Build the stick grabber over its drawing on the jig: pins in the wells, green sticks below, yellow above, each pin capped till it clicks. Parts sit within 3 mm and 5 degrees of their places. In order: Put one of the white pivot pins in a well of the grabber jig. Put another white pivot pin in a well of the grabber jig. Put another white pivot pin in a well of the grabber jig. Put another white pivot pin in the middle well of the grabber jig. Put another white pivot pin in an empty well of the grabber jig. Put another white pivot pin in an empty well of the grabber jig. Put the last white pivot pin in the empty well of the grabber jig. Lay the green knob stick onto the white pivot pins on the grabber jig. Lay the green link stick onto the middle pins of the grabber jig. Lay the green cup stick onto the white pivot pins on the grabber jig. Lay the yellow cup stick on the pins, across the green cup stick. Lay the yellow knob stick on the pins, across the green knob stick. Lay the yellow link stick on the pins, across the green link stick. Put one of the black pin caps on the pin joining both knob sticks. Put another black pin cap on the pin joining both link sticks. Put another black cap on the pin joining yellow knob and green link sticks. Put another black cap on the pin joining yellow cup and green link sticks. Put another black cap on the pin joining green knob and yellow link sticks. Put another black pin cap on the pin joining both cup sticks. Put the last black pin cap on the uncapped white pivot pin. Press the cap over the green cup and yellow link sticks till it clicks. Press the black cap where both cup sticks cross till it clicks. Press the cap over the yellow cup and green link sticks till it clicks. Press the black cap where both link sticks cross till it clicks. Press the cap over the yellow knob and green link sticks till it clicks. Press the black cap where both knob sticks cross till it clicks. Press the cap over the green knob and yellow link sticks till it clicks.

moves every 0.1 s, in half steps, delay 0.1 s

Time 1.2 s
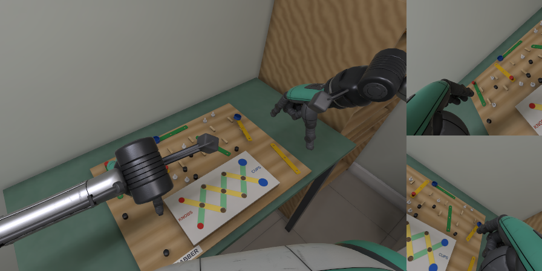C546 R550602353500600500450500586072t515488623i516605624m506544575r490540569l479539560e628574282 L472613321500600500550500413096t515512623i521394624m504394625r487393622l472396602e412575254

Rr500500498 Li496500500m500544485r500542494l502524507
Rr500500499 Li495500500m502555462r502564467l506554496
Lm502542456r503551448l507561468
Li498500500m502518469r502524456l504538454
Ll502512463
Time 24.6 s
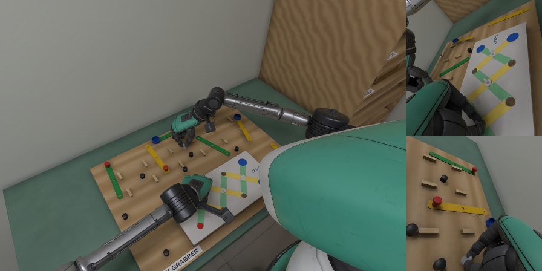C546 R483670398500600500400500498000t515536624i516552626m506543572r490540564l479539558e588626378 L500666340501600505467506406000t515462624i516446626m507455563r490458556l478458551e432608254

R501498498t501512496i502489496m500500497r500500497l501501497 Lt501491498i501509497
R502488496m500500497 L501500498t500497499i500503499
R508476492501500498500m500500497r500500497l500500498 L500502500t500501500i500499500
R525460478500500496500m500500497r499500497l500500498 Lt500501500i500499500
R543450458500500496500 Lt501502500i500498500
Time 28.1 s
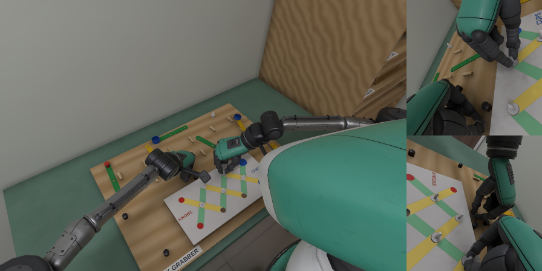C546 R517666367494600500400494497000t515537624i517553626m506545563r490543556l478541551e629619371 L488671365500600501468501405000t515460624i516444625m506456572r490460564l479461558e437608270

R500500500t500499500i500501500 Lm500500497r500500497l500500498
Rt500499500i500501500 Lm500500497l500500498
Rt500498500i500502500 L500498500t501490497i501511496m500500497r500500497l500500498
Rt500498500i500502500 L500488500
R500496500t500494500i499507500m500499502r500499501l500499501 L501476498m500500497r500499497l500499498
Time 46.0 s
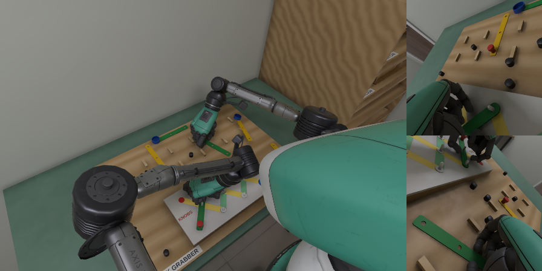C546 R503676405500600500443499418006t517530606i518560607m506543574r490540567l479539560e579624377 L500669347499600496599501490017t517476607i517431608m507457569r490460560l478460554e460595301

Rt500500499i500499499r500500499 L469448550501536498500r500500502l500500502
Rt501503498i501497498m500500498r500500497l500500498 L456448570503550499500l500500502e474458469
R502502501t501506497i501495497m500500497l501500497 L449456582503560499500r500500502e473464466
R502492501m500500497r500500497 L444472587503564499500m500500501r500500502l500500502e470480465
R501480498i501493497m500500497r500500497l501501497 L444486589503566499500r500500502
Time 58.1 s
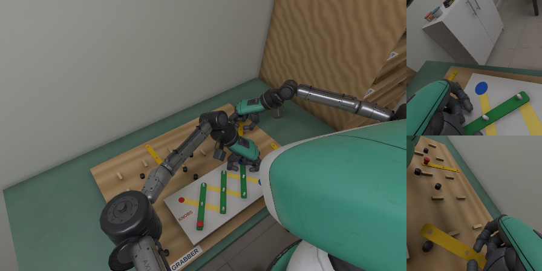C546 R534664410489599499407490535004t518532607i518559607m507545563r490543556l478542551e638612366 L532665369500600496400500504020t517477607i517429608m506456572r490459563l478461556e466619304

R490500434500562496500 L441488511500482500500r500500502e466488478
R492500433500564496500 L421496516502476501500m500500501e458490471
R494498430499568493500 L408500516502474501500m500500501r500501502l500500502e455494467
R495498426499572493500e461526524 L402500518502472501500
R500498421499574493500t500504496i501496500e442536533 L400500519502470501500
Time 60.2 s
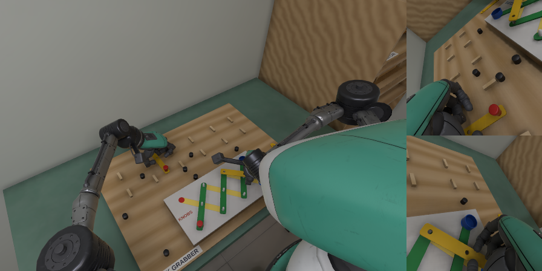C546 R537666363504600500524499597004t518533606i518560608m507545563r490543556l478542551e601606381 L464671381500600501420501440019t517477606i517429608m506457574r490460566l479461559e447618286

R500500500 Lt500498500i500502500
R500500500498506504500e500492500 L502510501t501495500i501505500
R499500497499512508500e499482502 L502526501498500499500
R499502497499510506500 L502530501i500505500
R498504499498506504500e497486501 L502522501t500498500i500505500
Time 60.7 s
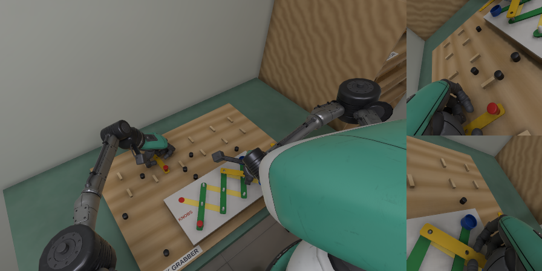C546 R537666362500600500529500596004t518533606i518560608m507545563r490543556l478542551e601604381 L464675381500600500420499439013t518473606i518434608m506457574r490460566l479461559e448620287

R501510498e496486500 L500512500i501505500
R501514498e496490500 Lt500498500i501505500
R500516500e496496500 Lt500497500i500504500
R500514500 Lt500496500i500504500
R500508500 Lt500496500i500504501
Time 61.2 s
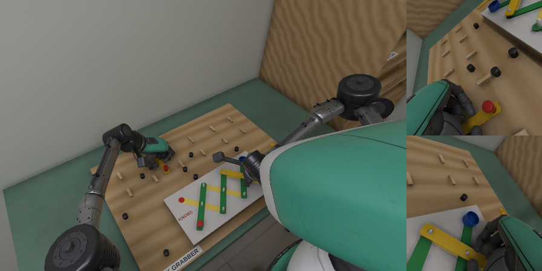C546 R537669362499600499530501595004t518533606i518560608m507545563r490543556l478542551e600602381 L464677382500600500420500440007t518470606i518440607m506457574r490460566l479461559e449620287

R500504500 Lt500499499i500501499
Lt501497498i501503498m500500498r500500498l500500499
Lt501494497i501505497m500500497r500500497l501500497
Rt500503497i501495498 Lm500500497
Rt500501499i500498499 L502494495500508500500t500495498m500500497r500500497l501499497
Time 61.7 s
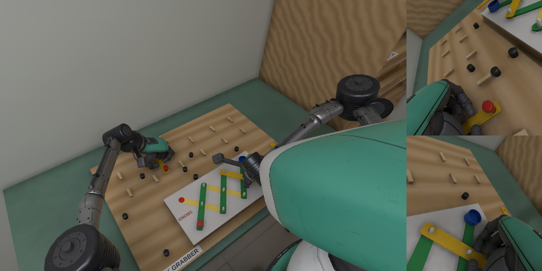C546 R537670362499600499530501595004t518533606i518560608m507545563r490543556l478542551e600602382 L464677382500600500420500440006t518468606i518440607m506456572r490460564l479461557e449620287

Rt500499500i500501500 L507484488500520500500m500500497r500500497l501499498
R500502500 L517464477500540500500i501506497m500500497l500500498
Rt500498500i500502500 L523448467500558500500t500495497m500500497r500500497l500500498
R500498500t500497500i500502500 L528444462500568500500
R500494500t500495501i499505500m500500501r500500501 L530454461500570500500m500500497r500499497l500499498
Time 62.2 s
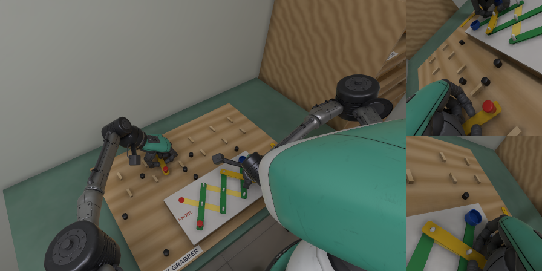C546 R537670362499600499530501595007t518531606i518562608m507545563r490543556l478542551e600603382 L468669376499600501405500468005t518468607i518440608m507456567r491460560l479460554e450617290

R502486501t499492500i499509499m500499505r500497503l500500503 L530472461500570500500e516480524
R505480502500502500500t499494500i499507499m500498507r500498506l501498505e504478500 L530486461498572499500m500500497l500499498
R524472515500514500500m500498508r500499504l501497505e521466496 L529496458498572499500m500499498r499499498
R546466529500528500500m500500506r500500506l501498504e545462491 L529498458498572499500
R567474540500540500500l500500503e567468486 L529498458500572500500
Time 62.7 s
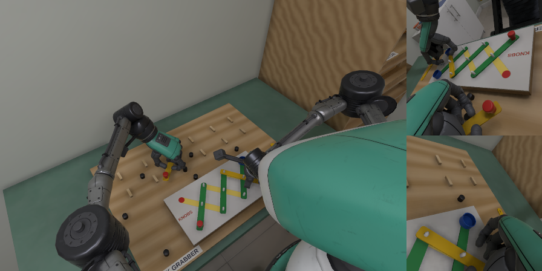C546 R539666364499600499534501594018t517523606i517570607m507543570r490540561l478540555e602599381 L475664367500600501403499526006t518468607i518440608m507456564r490459557l479459552e453614295

R581490549501546498500m499501502r500500504l500500502e578488482 L531498459500572500500
R586500553501550498500l500500502e579504478 L530498461499570502500m500499499r500498499l500499500e511484514
R587506556501552498500m500500501 L530502461497570501500e507470514
R587518556501552498500 L528500460498570499500e506462511
R584534552502550496500 L529498458498570499500e505462509
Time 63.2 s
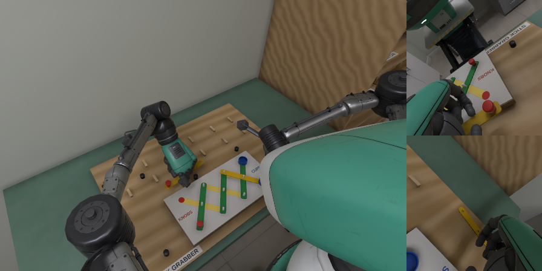C546 R561664378499600499573501569019t517523606i517570607m506544574r490540566l478539559e626597374 L483664355500600501444499583006t518468607i518440608m506455563r490457556l478458551e456609298

R567536540502540496500 L529496458498570499500e507456510
R547530527501528498500 L528500460498570499500e508464508
R523516517500514500500 L528500462500568500500e505474504
R508506506 L527500464500564500500e504484502
L519502471498548499500
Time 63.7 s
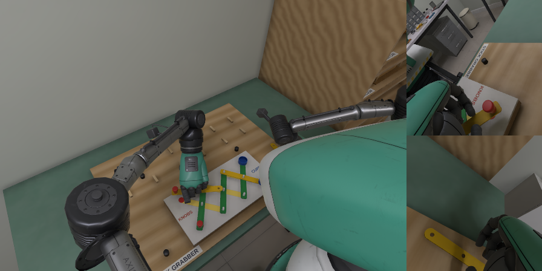C546 R574671387500600499588500547019t517523606i517570607m506544574r490540566l478539559e633600371 L490664346500600501498499600006t518468607i518440608m506455563r490457556l478458551e457601299

R498498499503500499500 L512504483498528499500
L506510492500514500500
L501510498500504500500
hold
L500502500
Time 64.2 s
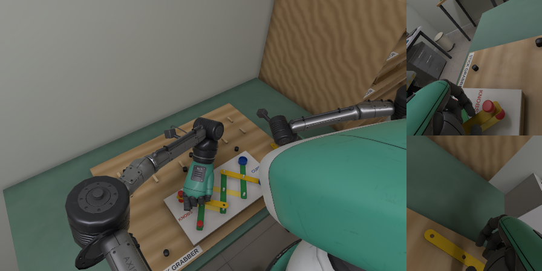C546 R574671387500600500588499547019t517523606i517570607m506544574r490540566l478539559e632600371 L493666342501600500524500597006t518468607i518440608m506455563r490457556l478458551e458601300

hold
hold
R500514500t500502500i500499500 L501502498501502503500
R501528498t501505500i501495500 L501506498502506505500
R501530498 L503510499502504505500
R502520501i501495500 L503514499
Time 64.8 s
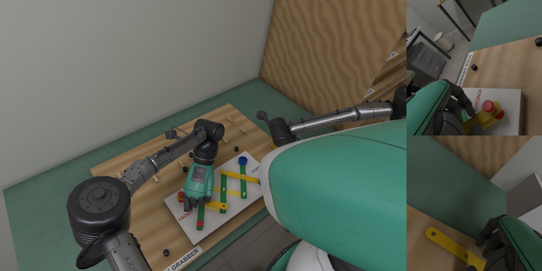C546 R574674387501600500588499547016t517525607i517569607m506544574r490540566l478539559e632601371 L493667342499600501525500597006t518468607i518440608m506455563r490457556l478458551e458601300

R500510500t500502500i500495500 L501516498
L498514499
Rt500502500i500496501
Rt500503500i500496501
Rt500504500i500496501
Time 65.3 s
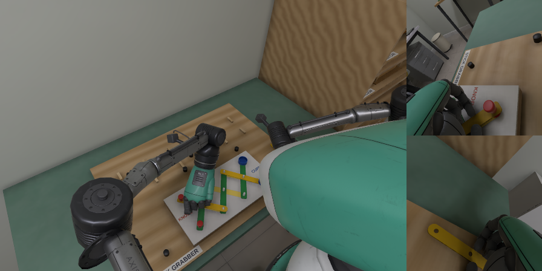C546 R574677387501600501588499547008t517529606i518562607m507544574r490540566l478539559e631602372 L493670341498600501525500597006t518468607i518440608m506455563r490457556l478458551e458603300

Rt500504500i500496500 L500500500
Rt500501500i500500501
Rt500501499i500498499m500500499
Rt501504498i501495498m500500497r500500497l501500498
R498502499497498501500t501505497i501494497 Lt500497498i501505498
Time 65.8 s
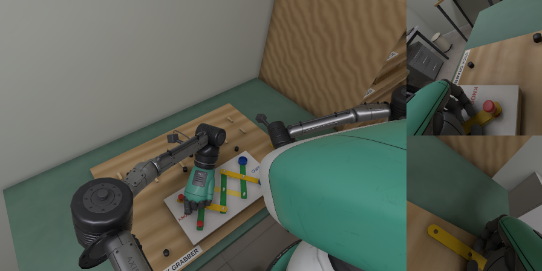C546 R574676387501600501588499547005t517531606i518561608m507544574r490540566l478539559e631602372 L493670341498600501525500597006t518468607i518440608m506455563r490457556l478458551e458603300

R491494500497488501500m500500497r500500497l501501497 Lt500499499i500502499
R482480501500476500500t500506497i501493497m500500497r500500497 L500502500t500501500i500499500
R466460503502458501500m500500497l501500498 Lt500502500
R455446502502442501500m500500497r500500497l500500498 L500500500t500503500i500498500
R448448504500432500500 L500496500t499506500i499493500m500501504r500501502l500501501
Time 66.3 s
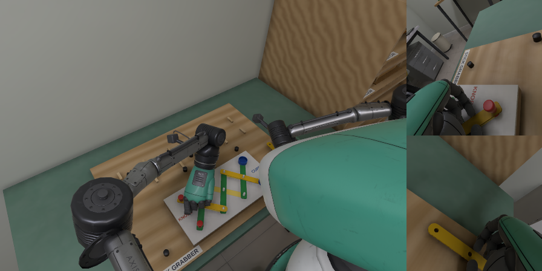C546 R571673387500600500579500561005t518532607i518560608m507544569r490540561l479540556e632601372 L493671342498600501525500597007t518469607i518439608m506455563r490457556l478458551e458603300

R448460504500430500500m500500497r500501497l500500498e511486494 L500492500t499507500i499491500m500501506r500502506l501502505
R451476502501430503500e511490490 L494486499500490500500r500502504l500501503
R452490501501430503500m500500497r500501498l500501498 L486476496500476500500m500500506r500503504l501501506
R451498498501430503500 L476460494500456500500m500500505r500502504e475478478
R451500496502430501500 L466448494500440500500m500501505l501501504e471458472
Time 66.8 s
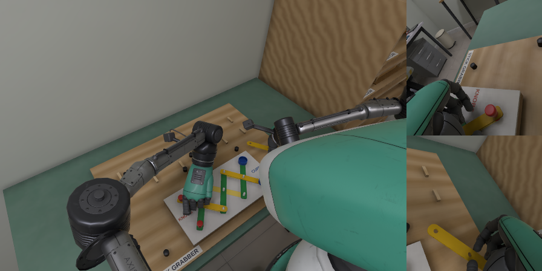C546 R557664388500600500528500596005t518532607i518560608m507544565r490541558l478540553e634598370 L492668341498600501518499598019t517477607i517430608m506456569r490459561l478460555e457602299

R454500495500430500500m500501499r500501499l500501499 L461450494500430500500e466462463
R455500493499430502500 L461458494501428498500r500500502e462478457
R456500491499430502500 L462476492501430498500e459496454
R456500490501430503500r500501499 L459490493501430498500e459502449
R460500487501430503500 L459500493498428499500r500499501e462506448
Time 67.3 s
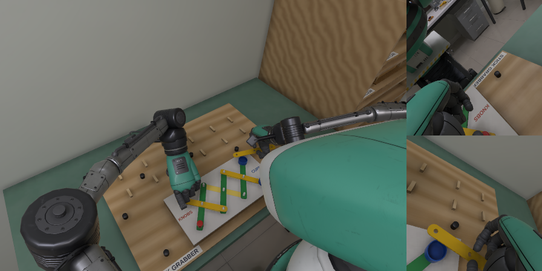C546 R544664386500600500458500591006t518532607i518560608m507545563r490542557l478542551e639600366 L482656339498600500452499588019t517477607i517430608m506457574r490461565l479461559e445595286

R461500485498430504500 L459500493498428499500
R462500481498430504500 L462500492500430500500
R463500479499430502500 L462500492503430499500
R467500477499430502500 L459500493503430499500
R467500475499430502500e483484514 L459500493500430500500
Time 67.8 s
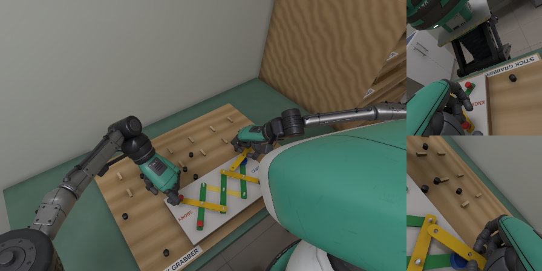C546 R534664382500600500415500553006t518532607i518560608m507545563r490543556l478542551e640600366 L472657338499600499411499546019t517477607i517430608m506457574r490460566l479461559e438597273

R469500471499430502500e472484518 L461498494500428500500
R470498469499430502500e466486522 L461498494500428500500
R471500466499430502500 L460498491502430501500
R473500466500430500500 L460500491502430501500
R475502463500430500500 L460500491500430500500e494498425
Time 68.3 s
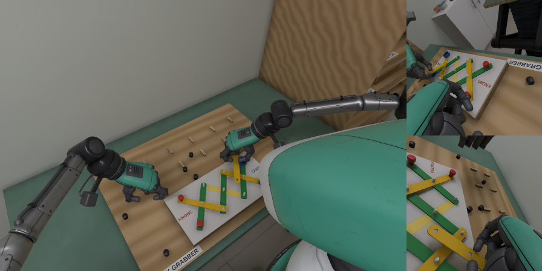C546 R525664373500600499401499486006t518532607i518560608m507545563r490543556l478542551e630596372 L460656336499600500403499476019t517477607i517430608m506457574r490460566l479461559e432598250

R475500458499430502500 L461500494501428498500e498492429
R477498457499430502500 L461498494502428501500
R477498457500430500500 L462498492502430501500
R478500455500430500500 L462500492500430500500
R479500454500430500500e426500520 L464500493500434500500
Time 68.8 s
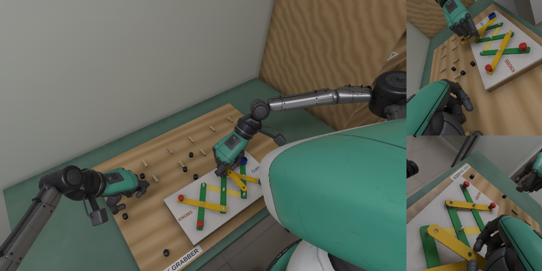C546 R519664362500600499429499429006t518532607i518560608m507545563r490543556l478542551e614597379 L450656334500600500437500422019t517477607i517430608m506457574r490460566l479461559e432597233

R480500456500432500500 L474500495500448500500
R483500460500438500500 L482498496502466501500
R489504471500456500500 L492498499500482500500
R493506482500474500500
R499508493500488500500
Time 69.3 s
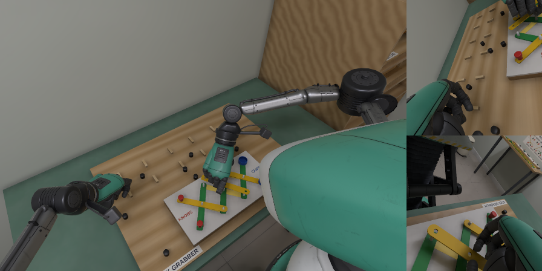C546 R515664352501600499472499404006t518532607i518560608m507545563r490543556l478542551e600598381 L445656333500600501467501406019t517477607i517430608m506457574r490460566l479461559e433597228

R501510498 L500500500
hold
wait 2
Lt500500501i499499502
Lt501505508i498492510
Lt501517516i498479516
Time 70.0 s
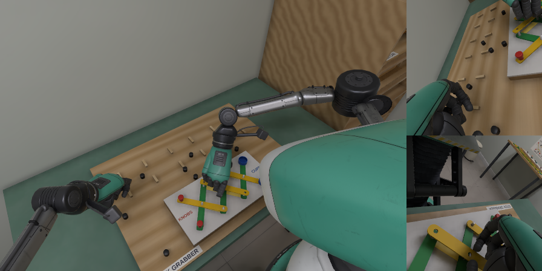C546 R515666351501600499477499403006t518532607i518560608m507545563r490543556l478542551e598599382 L445656333500600501467501405019t517477607i517430608m506457574r490460566l479461559e433597228

Lt500528515i499472513
Lt499529508i500478506
Lt498519501i501486500
Lt498509499
hold
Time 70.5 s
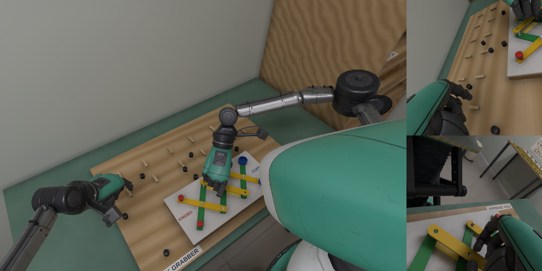C546 R515666351501600499477499403006t518532607i518560608m507545563r490543556l478542551e598599382 L445656333500600501467501405068t517510624i515397624m506457574r490460566l479461559e433597228

hold
R498502499503498497500 Lt500490501i500505501
R496506498506498496500 Lt500485502i500511502
R496510498506498496500 Lt500485501i500511501
R500514500e491498500 Lt499488500i499513500
R500516500e496500500 L501500498t499489500i499511500
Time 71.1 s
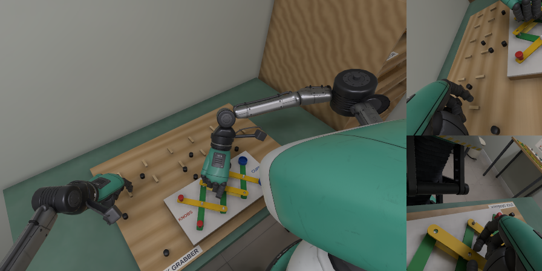C546 R514667351503600502478503402006t518532607i518560608m507545563r490543556l478542551e596599382 L445656333500600501467501405054t516499625i515405626m506457574r490460566l479461559e433597228

R500514500e497502501 L501502498499500502500t500487500i500512500
L500514500t500487500i500512500e499498502
L500530500t500490500i500511500e498500504
L500530500t500491500i500511500
L501528498t500499499i500504499
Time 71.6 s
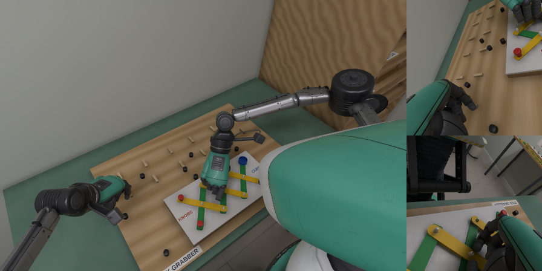C546 R514670352504600502478503402006t518532607i518560608m507545563r490543556l478542551e595599382 L445659333499600500467500405026t515481625i515423625m506457574r490460566l479461559e433597229

L501520498t500501500i500502500
L502518501t500501500
L502514501t501496500i501505500
L500512500t500498500i500502500
Lt500497500i500503500
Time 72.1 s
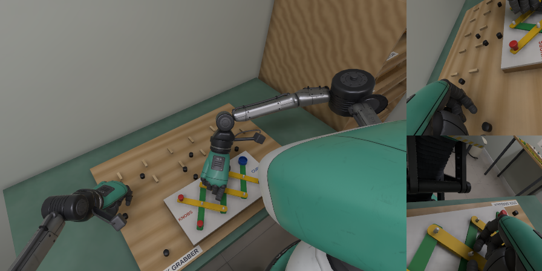C546 R514670352504600502478503402006t518532607i518560608m507545563r490543556l478542551e595599382 L445666333500600500467500405019t515477624i515430625m507457574r490460566l479461559e433598230

Lt500493499i500506499m500500499r500500499l500500499
Lt500498500i500502500m499500500r499500500l500500501
Lt500501500i500499500m500500501r500500501
Lr500500501l500500501
hold
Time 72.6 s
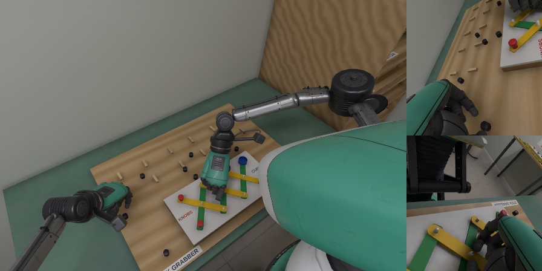C546 R514670352504600502478503402006t518532607i518560608m507545563r490543556l478542551e595599382 L445666333499600500467500405015t515475624i515432625m506457574r490460566l479461560e433598230

Rt500504498i501495498 L500502500t500497500i500503500
R500502500t500501499i500498499 L500514500t500495500i500504500
Rt500499500i500501500 L500526500t500495500i500504500
Rt500498500i500502500 L498526499503500499500t500496500i500504500
Rt500497500i500503500 L500518500t500496500i500504500
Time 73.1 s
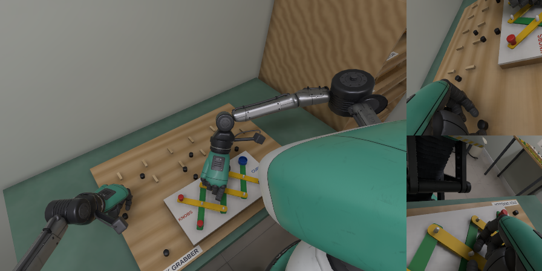C546 R514670352504600502478503402007t518531607i518561607m507545563r490543556l478542551e595599382 L444670333500600501467501405010t515470624i516435625m507457575r490460566l478461560e433600230

R501498498t500497500i500503500 L501508498t500496500i500505500
R500492500t500494500i499508500m500499502r500499502l500499501 Lt500496500i500505500
R499484502500502500500t500494500i499508500m500499506r500499504l500498504 Lt500496500i501505500
R497474507500508500500t499496500i499506500m500498507l501498505 L500500500t500499499i500502499
R485458524499524502500m500499507r500499506l501499503 Lt500495498i501506498m500500498r500500498l500500499
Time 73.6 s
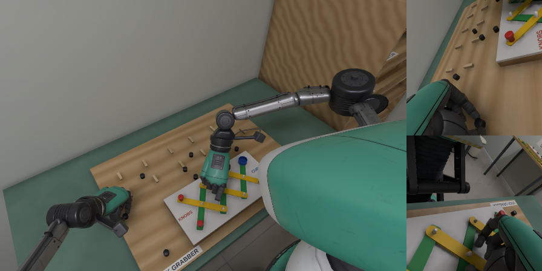C546 R514667352504600502476503403018t517524607i517570607m507543568r490542559l478540555e596598382 L444671333500600501467501405004t515467625i516440626m507457575r490460566l478461560e433600230

R474448543499542502500m500500505l501500502e523480497 Lt501490497i501509497m500500497r500500497l501500497
R464450558499558502500r500499505l500500502e521476496 Lt501489497i502510497
R460460566499568502500m500501502r500500502e519474495 L504496500t501489497m500500497r500500497l501499497
R457478568499570502500r500500502l500500502 L516488503i502510497m500500497r500500497l501500497
R456492570501570503500 L533474506m500500497r500500497
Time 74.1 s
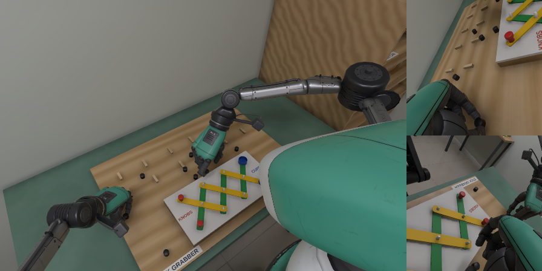C546 R505656367503600500431502428019t517523607i517571608m507544574r490541565l478540558e600593381 L446671333500600501467501405002t515466624i516441625m507456570r490460562l479460556e433599230

R458500571503570503500 L558458508m500500497r500500497l500500498
R458500571503572503500l501500501e497476497 L580446511
R457500568503570503500e485468495 L591444512m500500497r500499497l500500498
R459500563503564503500l500499501e476462494 L593452512
R468498547503550503500 L591470512m500500497l500499498e498474539
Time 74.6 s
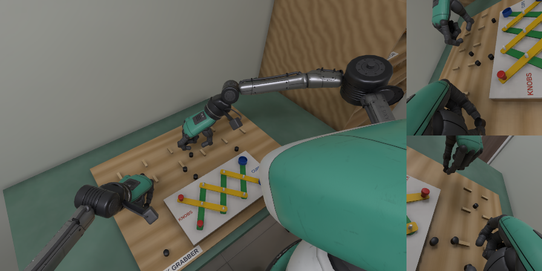C546 R494656383501600500403501477019t517523607i517571608m507544574r490541566l479540559e598589380 L463659336500600501467501405002t515466624i516441625m507456567r490460559l479460553e432596233

R480502531502534501500 L591490512e500476550
R490498518502516501500 L593494512t502489497m500499498r499499499
L593500512
L591510512m500499498r500499499l500499499
L583516510
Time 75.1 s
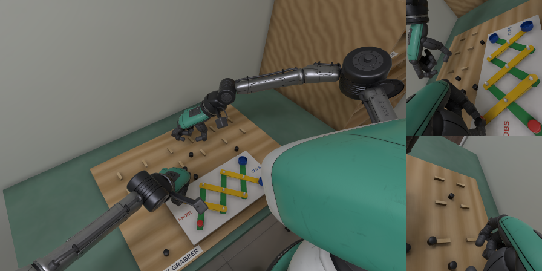C546 R490656389500600501400500498019t517523607i517571608m507544574r490541566l478539560e594583379 L490657340500600501467501406003t516466624i516441625m507455563r490459557l478459552e433590250

L564518508e509496559
L541516505t501490497i501511496r500499499e509498543
R501500498 L522510501e503500519
Le500504504
hold
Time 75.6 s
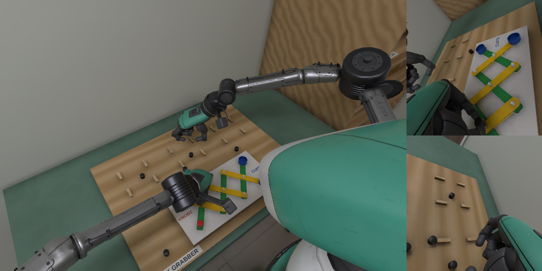C546 R490656389500600501400500498019t517523607i517571608m507544574r490541566l478539560e594583379 L500661341500600501467501406003t516466624i516441625m507455562r490458556l478458551e434590259

L498500499
Ri500500501
Rt501497505i499504507
Rt501488514i498515515
Rt502475517i498527515
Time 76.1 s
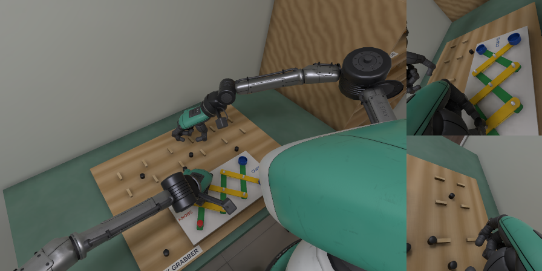C546 R490657389500600501400500498022t517522610i516574612m507544574r490541566l478539560e594583379 L500661341500600501467501406003t516466624i516441625m507455562r490458556l478458551e434590259

Rt499471511i500526509
Rt499477503
Rt497488499i501508499
Rt498495499i500503499
hold
